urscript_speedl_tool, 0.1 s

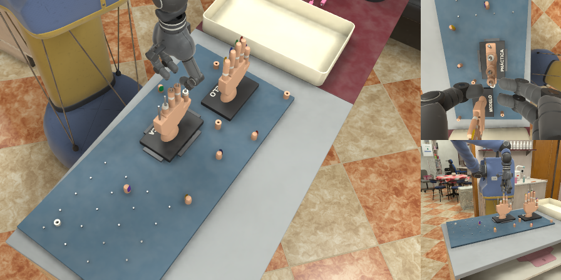R -35 864 701, 4 100 -3, -76 5 65, 24, tips 0 -24 159, 15 23 161, -15 22 160. Camera 1101, 5 85 52, 100 -6 0

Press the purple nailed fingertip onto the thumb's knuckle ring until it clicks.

speedl(in_tool([0.194, -0.002, 0.011, -0.05, 0.04, -0.65]), a=5)
rq_move(214)
set_thumb([0.000, 0.000, 0.000])
set_index([0.000, 0.000, 0.000])
set_middle([0.000, 0.000, 0.000])
